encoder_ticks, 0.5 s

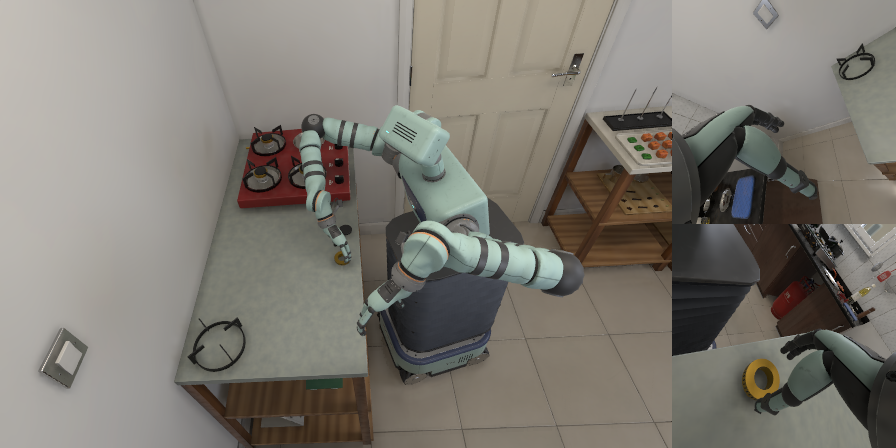R joints 108 58 -99 121 -74 39 132, 389 -29 50, 0 0 -100, -27 96 0, 70, tips 13 -2 105, 20 80 105, 5 80 105. L joints 62 134 -19 106 144 -94 59, 400 428 384, 0 0 -100, -97 -25 0, 81, tips 13 10 103, 18 -89 104, 3 -90 105. Torso joints 155. Base. Camera 530 816 1118, -11 -67 -73, -96 26 -9
3281,2708,923,3423,1204,2496,3548,70,13,-2,105,20,80,105,5,80,105,2757,3570,1829,3257,3688,982,2719,81,13,10,103,18,-89,104,3,-90,105,155,0,0,2048

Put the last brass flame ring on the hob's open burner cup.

3280,2712,924,3424,1205,2497,3544,70,13,-2,105,20,80,105,5,81,105,2757,3570,1829,3257,3688,982,2719,81,13,10,103,18,-89,104,3,-90,105,155,0,0,2048
